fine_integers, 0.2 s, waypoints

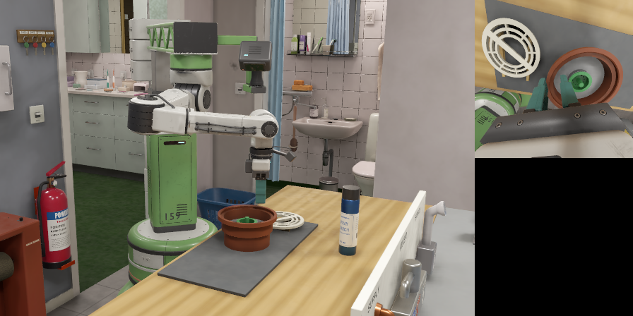R 668 137 130, 0 0 -100, 93 -36 0, 27. Base. Camera 2078 -364 591, -93 28 -22, 29 96 1
66769,13740,12978,-25869,-17756,-42,2707,0,0,0

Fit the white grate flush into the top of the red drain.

63365,17992,12442,-24308,-19836,-34,2707,6,-9,1
